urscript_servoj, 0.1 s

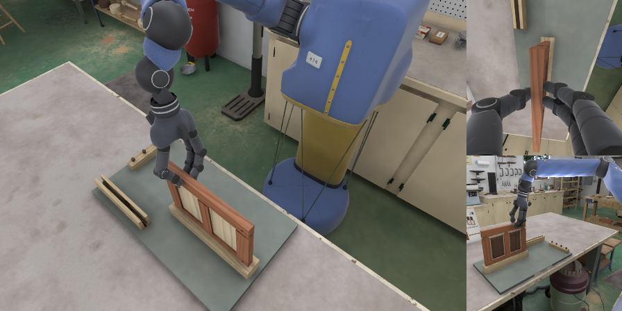R joints 128 24 -114 90 -66 34 -17, 841 -35 282, 9 24 -97, -100 5 -8, 14, tips 0 -31 175, 15 6 178, -15 5 176. Torso joints 641. Base. Camera 1107 356 890, -48 -42 -77, -63 77 -3
servoj([2.2265, 0.4244, -1.9855, 1.5788, -1.1508, 0.5962, -0.2973])
rq_move(231)
set_thumb([0.000, -0.031, 0.175])
set_index([0.015, 0.006, 0.178])
set_middle([-0.015, 0.005, 0.176])
set_torso([0.641])
set_base([0.000, 0.000, 0.0000])

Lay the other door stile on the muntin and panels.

servoj([2.2271, 0.4268, -1.9991, 1.5911, -1.1287, 0.5917, -0.2847])
rq_move(255)
set_thumb([0.000, -0.010, 0.168])
set_index([0.015, -0.016, 0.167])
set_middle([-0.015, -0.010, 0.168])
set_base([0.000, 0.000, -0.0005])
